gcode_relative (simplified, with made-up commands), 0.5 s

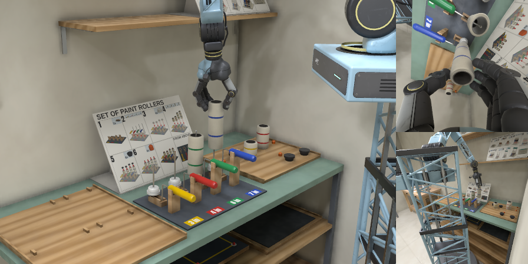R 434 -436 298, -8 -19 -98, 93 -38 -1, 50, tips 0 -37 176, 30 31 178, 0 36 178, -30 31 178. Base. Camera 508 1262 750, -1 -95 -32, -100 0 1

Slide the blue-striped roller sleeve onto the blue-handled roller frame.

G91 G1 X1.7 Y0.3 Z-55.0 A0.0 B0.0 C0.0 S35.4
M100 (thumb) 0.0 -1.0 0.2
M100 (index) 0.0 1.1 0.0
M100 (ring) 0.0 1.1 0.0
